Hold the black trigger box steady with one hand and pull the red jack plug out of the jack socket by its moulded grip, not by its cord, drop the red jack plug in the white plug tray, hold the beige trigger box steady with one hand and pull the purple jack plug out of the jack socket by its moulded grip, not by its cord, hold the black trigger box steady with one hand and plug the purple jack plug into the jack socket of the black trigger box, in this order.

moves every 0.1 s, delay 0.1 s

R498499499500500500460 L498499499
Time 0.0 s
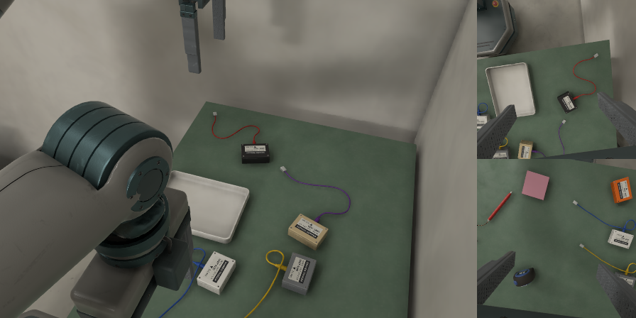C545 R478622302500600500532500595128e421559237 L485617444500600500532500595128e408558482

R499497506499498497460 L497505500500503500500
R500495516498494493460 L495516502500507500500
R501490536497487486460 L491536506500514500500
R502484557495480479460 L487557512500521500500
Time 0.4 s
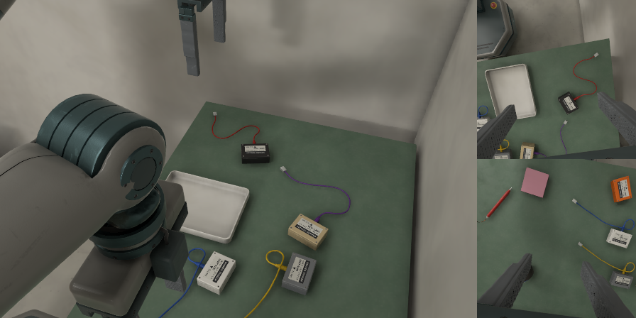C545 R478621304504600499529500596062e421559238 L484620444500600500536500593128e408560482

R503481568496477475466 L485567513500525500500
R502480568497477475500 L487565511500525500500e495565517
R502482562499479476500 L490557507500523500500e493537510
R501483557500480478500 L495550503501522500500e497518504
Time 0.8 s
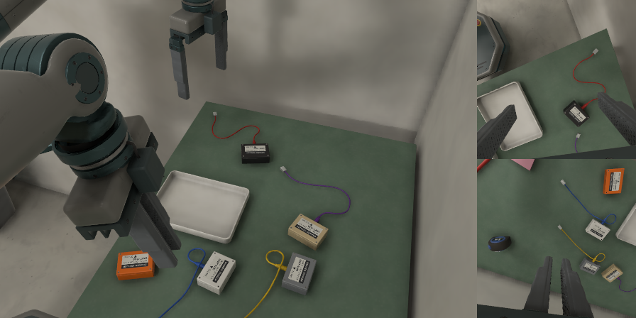C545 R479616324529596498506500600014e422553247 L481640448500600499558501581128e407580489

R501482557502480478500 L505545499501525500500e508539501
R501481561503480477500 L517543497500527500500e522573496
R501480565504479477500 L529541494500530500500
R501481567505479477500 L539537491500531499500
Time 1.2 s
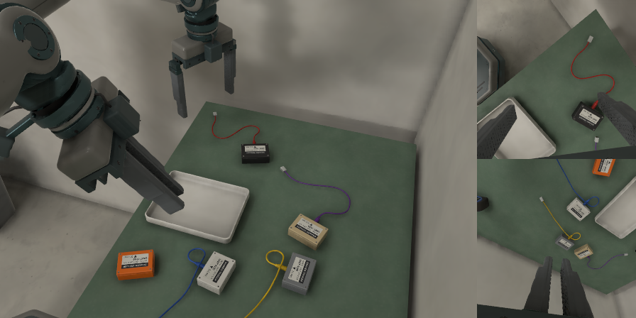C545 R480610342550586508485500599014e422549254 L483654448500600500578500563128e408590490

R500480565506479478500 L546533486500532499500
R499481559507481479500e504502517 L552530481501534499500e551563459
R498483549507484483500 L557530479501537500500e552540457
R497487537506487487500 L553527481501534499500e547524461
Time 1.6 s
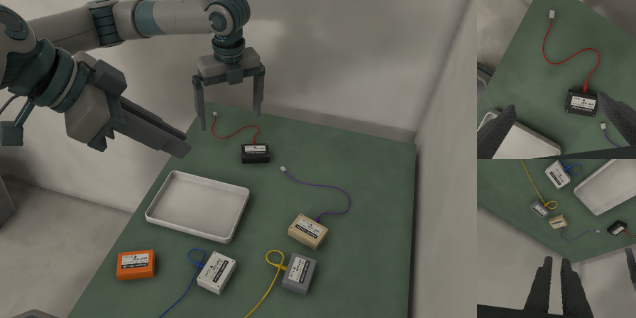C545 R480604364566570527462500592014e423548262 L500667444499600499596501527128e425621478

R497492522 L540519486501526499500e534515470
L525511492501516498500e520508482
hold
hold
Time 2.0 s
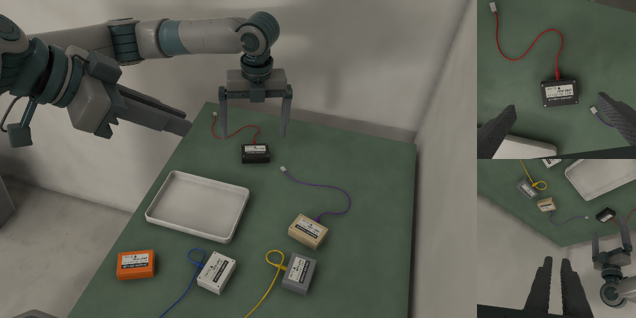C545 R480603370569565534456500590014e424548263 L510672441499600499600501505128e433624471

hold
R499499499
hold
hold
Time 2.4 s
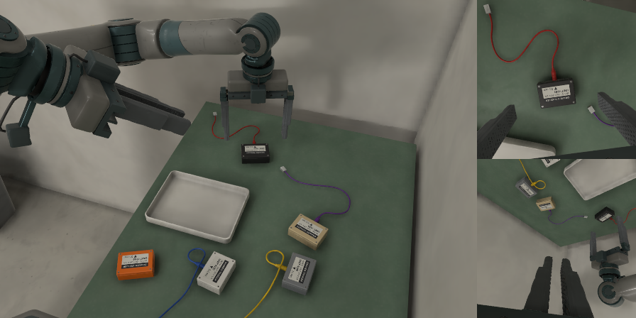C545 R480603370569564534456500590014e424549263 L511672441500600500600500503128e433624471

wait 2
R497498498 L497497499
hold
L497497499
hold
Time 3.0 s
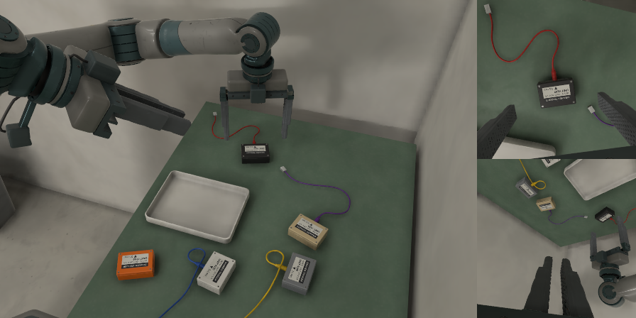C545 R480602370568564534456500590014e424549263 L511672441500600500600500504128e433624471

hold
hold
L499506500500500500460
L500516500500500501460
L500531499500500501475
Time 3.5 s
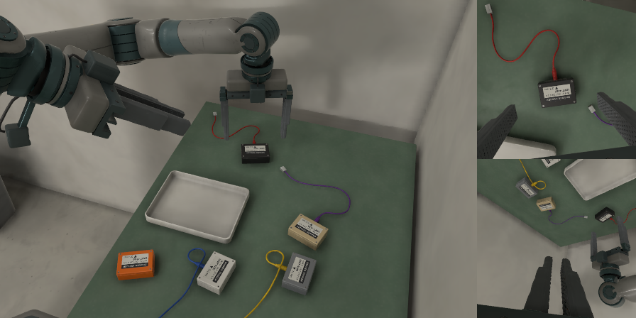C545 R480602370568564534456500590014e424549263 L510672441500600500600500504111e433624471

L500542499
L500542499
L499534500
L499520500
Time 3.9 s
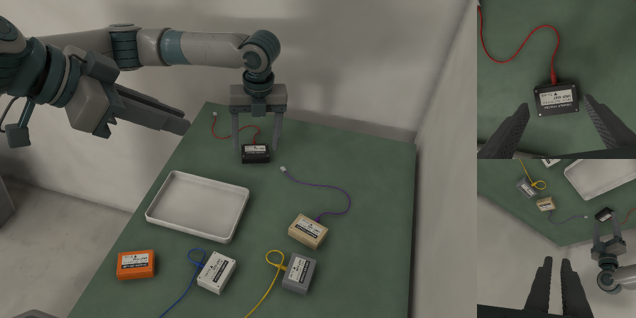C545 R480602370568564534456500590014e424549263 L511683441499600500600501504086e432628470

hold
L499502499
L499500499501500499460
L499499499501500500460
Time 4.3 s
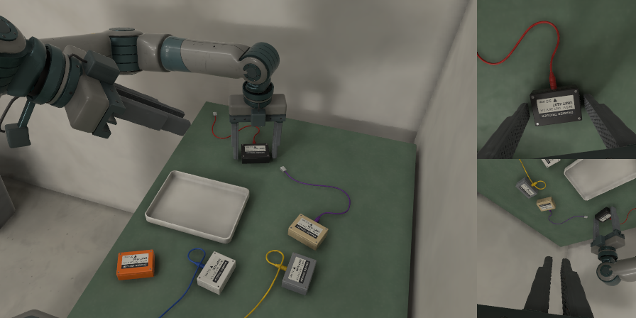C545 R480602370569564534456500590014e424549263 L511689441499600500600501504086e432630470

L499499499500500500460
L499499499500500500490
L499497499500500500490
L498491499500500500490
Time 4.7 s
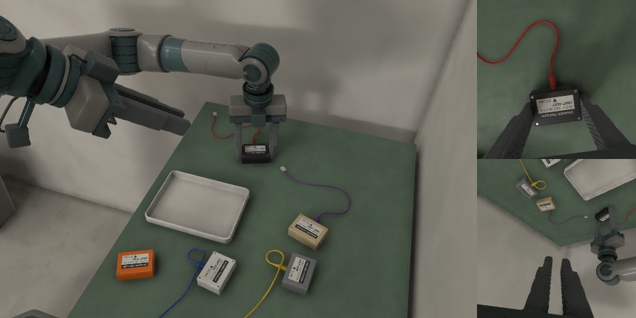C545 R480602370569564534456500590014e424549263 L511689441499600500600501504070e432630470

L498480498500498500500
L497459490500490499500
L496441479500480499500e513481496
L493431464500467500500e520477491
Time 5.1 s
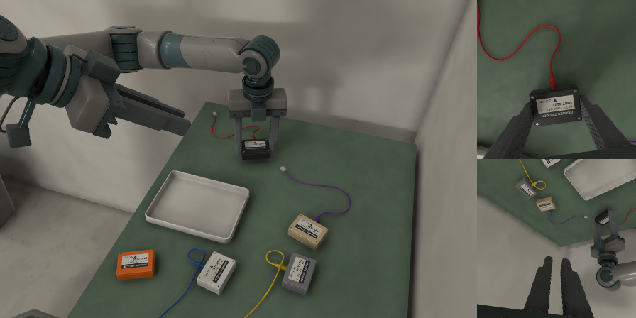C545 R480603370568564534456500590014e424549263 L511682439500600500600500509070e432629470

L492428453500456500500e526470487
L491429445500449501500e528467484
L490430442500445501500e530459482
L489431441500444501500e530454480
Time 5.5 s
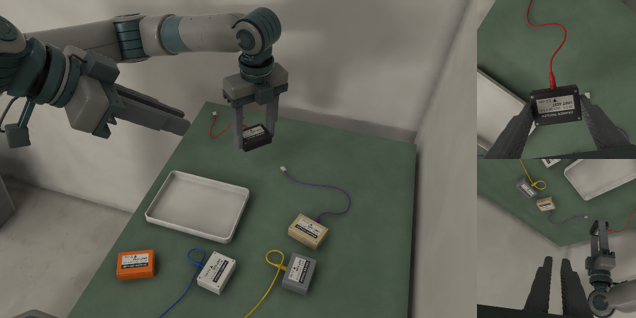C545 R480602370569564534456500590014e424549263 L509658423500600501581500558070e441617466

L489432441500443500500e529451478
L489432440500443500500e528446476
Re501503501 L489432440499443500500e527442472
R500499500 L489431440499443500500e524437470
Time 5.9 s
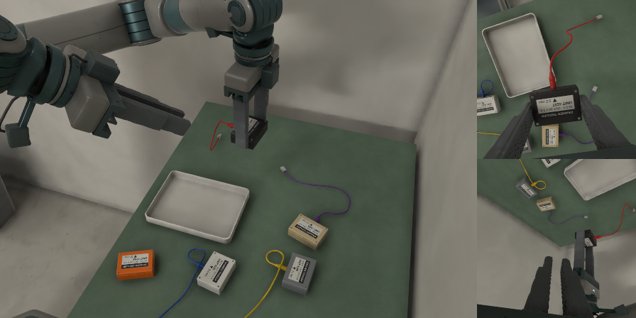C545 R480603370568564534456500590014e424549263 L506637405500600501533499594070e450601459

R504499502 L489431441500444500500e521433467
R513500507 L490435444500446500500e516433467
R520501510 L491441450500451500500e511433467
R521501511 L493456463500463500500e505449476
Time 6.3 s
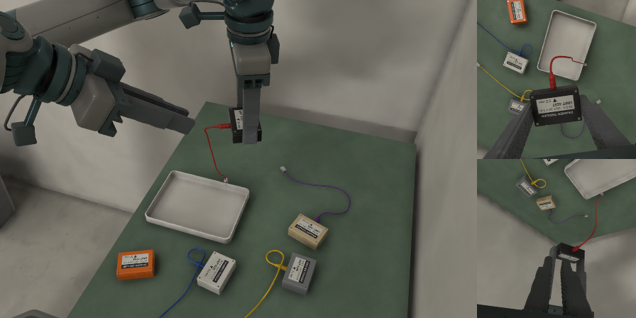C545 R482602371568564534456500590014e424549264 L504620389500600501482499598070e455585452

R517500509 L495471477499476500500e501465485
L496485489
R503499503500500499500
hold
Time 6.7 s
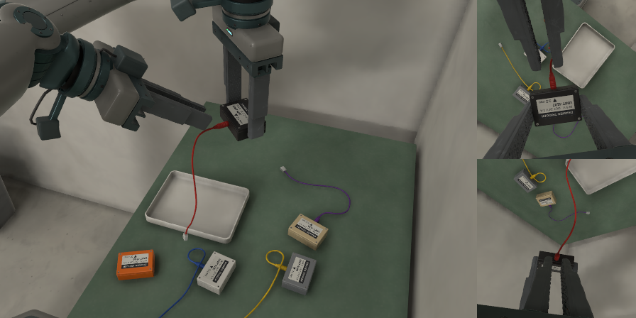C545 R488603374568565534456500590014e426551268 L503611381499600500456500590070e456572446

hold
hold
hold
hold
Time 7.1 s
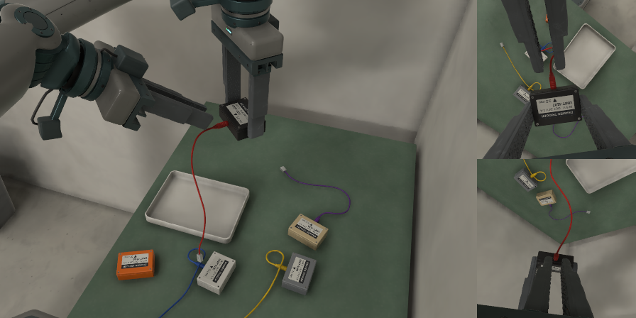C545 R488603374569564534456500590014e426551268 L503610381499600500456500590070e456571446

hold
hold
hold
hold
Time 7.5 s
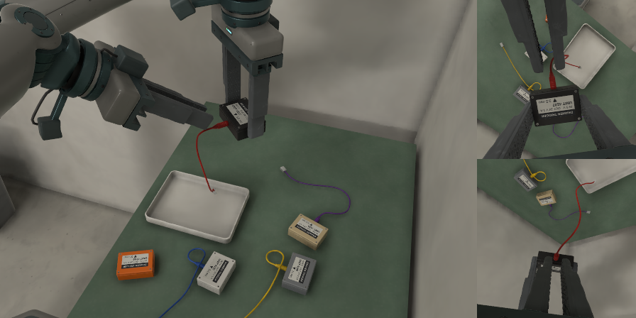C545 R488603374569564534456500590014e426551268 L503611381499600500456500590070e456571446

hold
hold
hold
hold
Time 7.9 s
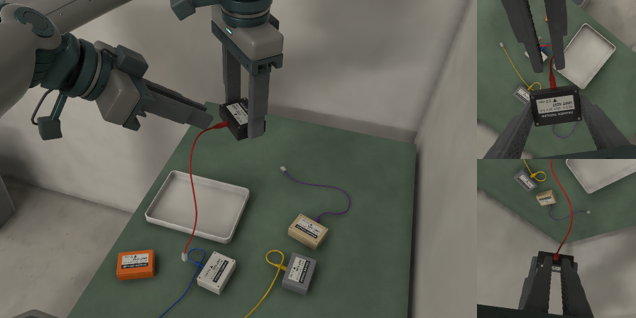C545 R488603374569564534456500590014e426551268 L503611381499600500456500590070e456571446

hold
hold
hold
hold
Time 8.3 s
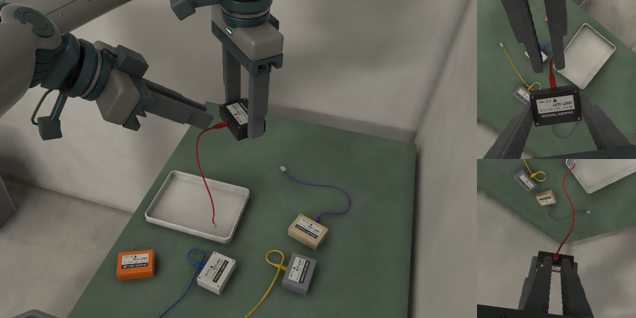C545 R488603374569564534456500590014e426551268 L503611381499600500456500590070e456571446

hold
hold
R501503500
R503507501
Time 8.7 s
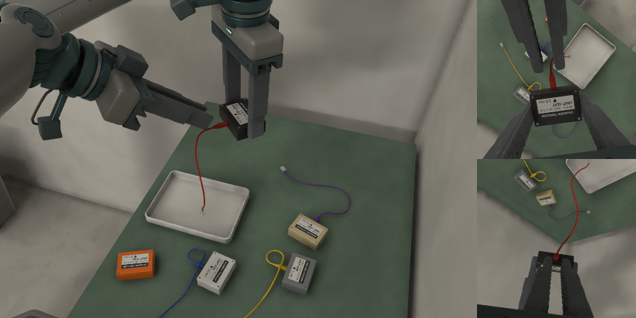C545 R488603374569564534456500590014e426551268 L503611381499600500456500590070e456571446

R507514503
R511518505500500501500
R512516506
R512511505
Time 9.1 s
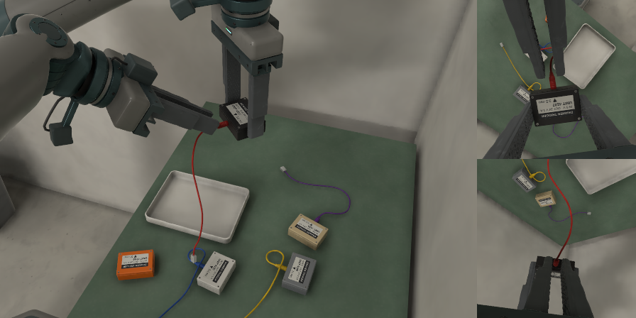C545 R491607375568565534456500590014e427553269 L503611381499600500456500590070e456571446

R508505504
R505502502 L498498499
R502500501
hold
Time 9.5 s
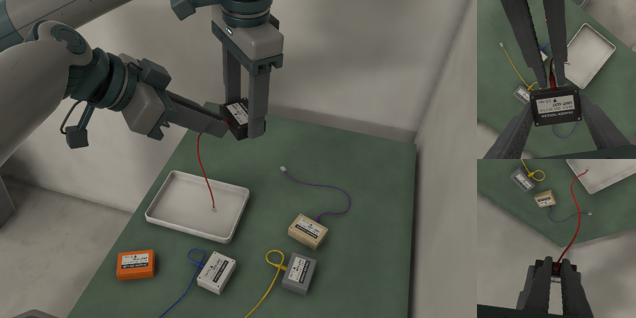C545 R494610377568565534456500590014e428556271 L503611381499600500456500590070e456571446

hold
hold
R498499499500500500486
hold
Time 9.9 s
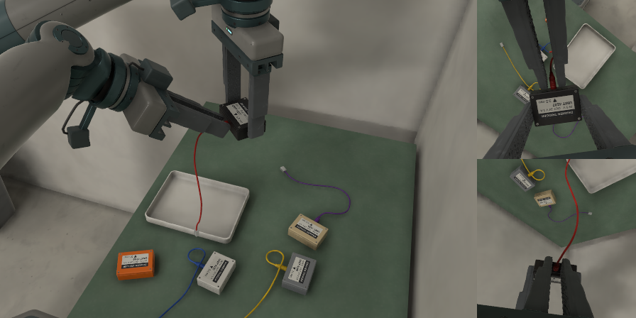C545 R494610377568565534456500590014e428556272 L503610381499600500456500590070e456571446

hold
hold
hold
hold
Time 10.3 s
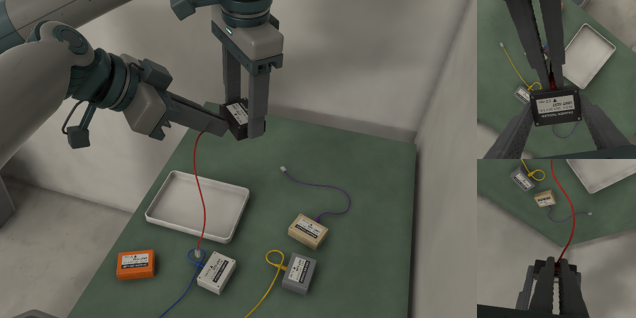C545 R494610377568565534456500590008e428556272 L503611381499600500456500590070e456571446

hold
hold
hold
hold
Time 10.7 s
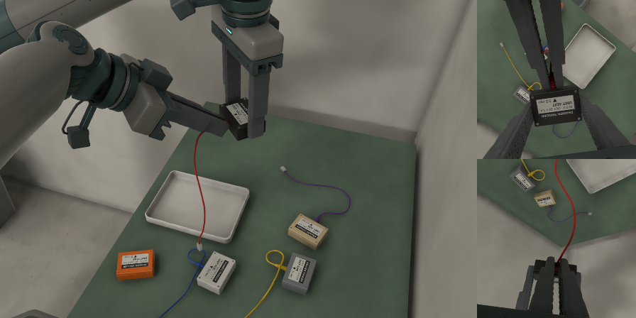C545 R494610377568565534456500590008e428556272 L503611381499600500456500590070e456571446

hold
hold
hold
hold
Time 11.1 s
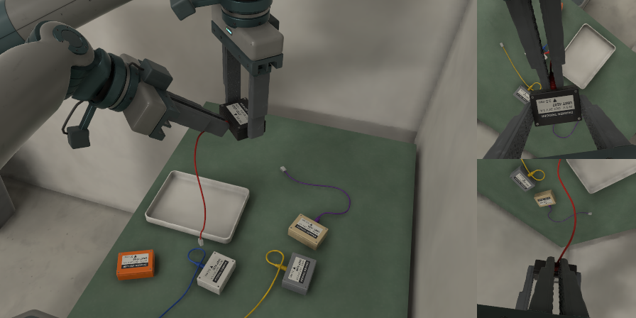C545 R494610377568565534456500590008e428556272 L503611381499600500456500590070e456571446

hold
hold
hold
R496498498
